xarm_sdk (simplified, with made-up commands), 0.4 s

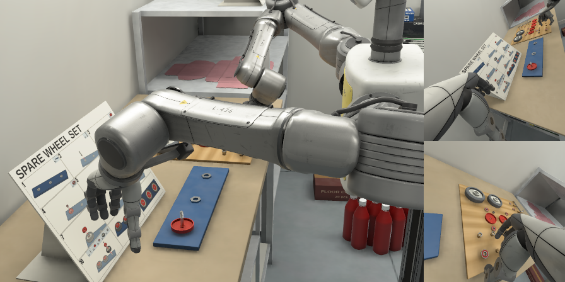R 416 -309 63, 1 -1 -100, 74 -67 2, 40, tips 13 12 129, 16 90 130, 7 47 80, -11 44 71. L 501 443 231, 0 0 -100, -71 70 0, 104, tips 9 10 133, 25 -112 135, 6 -113 135, -11 -113 131. Base. Camera 190 1121 708, 20 -89 -41, -98 -20 -4
right.set_servo_cartesian([415.8, -308.8, 63.4, 179.0, 0.0, 47.7])
right.set_gripper_position(331)
right.move_thumb(12.7, 11.9, 129.4)
right.move_index(16.0, 89.8, 130.4)
right.move_middle(6.9, 47.1, 79.8)
right.move_ring(-10.8, 43.7, 70.9)
left.set_servo_cartesian([501.0, 443.0, 231.0, -179.8, 0.0, -134.7])
left.set_gripper_position(850)
left.move_thumb(8.8, 10.0, 133.1)
left.move_index(24.9, -112.5, 134.8)
left.move_middle(6.5, -112.6, 135.3)
left.move_ring(-11.3, -113.2, 131.3)
base.move(0.0, 0.0, 0.0)

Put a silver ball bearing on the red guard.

right.set_servo_cartesian([416.3, -308.0, 31.5, 179.0, 0.0, 47.7])
right.set_gripper_position(198)
right.move_thumb(15.3, 23.7, 122.2)
right.move_index(17.1, 77.6, 123.6)
right.move_middle(6.9, 46.7, 79.1)
right.move_ring(-10.8, 43.3, 70.6)
left.set_servo_cartesian([500.8, 442.9, 231.1, -179.8, 0.0, -134.7])
